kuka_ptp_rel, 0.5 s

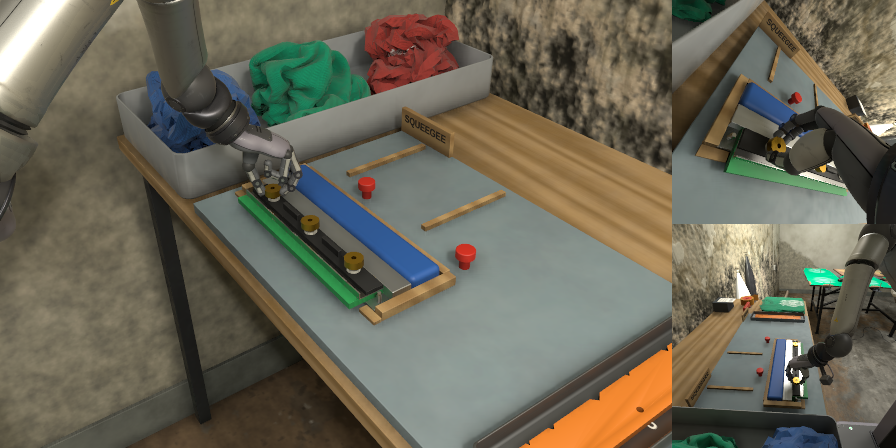R joints 133 -7 35 110 -95 -47 132, 471 21 60, 0 0 -100, 92 -39 0, 17, tips 12 24 104, 19 53 104, 4 54 105, -8 36 47. Torso joints 747. Base. Camera 85 -756 582, 44 69 -57, 83 -55 -3

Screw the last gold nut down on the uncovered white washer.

PTP_REL {A1 1.06, A2 0.94, A3 0.32, A4 -0.03, A5 1.11, A6 0.06, A7 -2.05}
GRIP(20.8)
SET_thumb({thumb_x -10.0, thumb_y -31.5, thumb_z 13.7})
SET_index({index_x 2.1, index_y 14.9, index_z 4.9})
SET_middle({middle_x -0.7, middle_y 15.2, middle_z 5.3})
